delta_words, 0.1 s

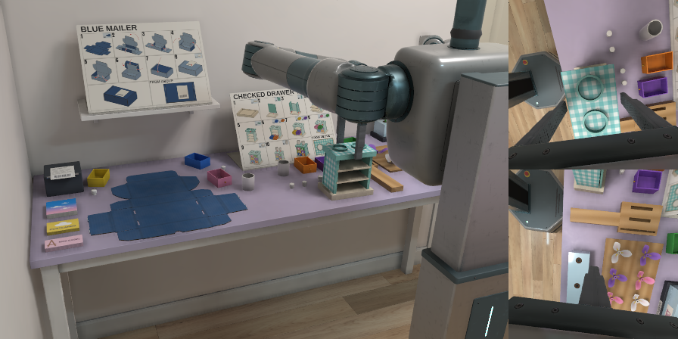R 612 543 1740, 0 100 0, -31 0 95, 0. L 328 604 1592, 0 100 -1, -31 1 95, 118. Base. Camera 762, 1 39 92, 100 -1 0

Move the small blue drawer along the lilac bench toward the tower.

R down 1 away 1 tipaway 0 L left 4 up 22 away 1 B500500500
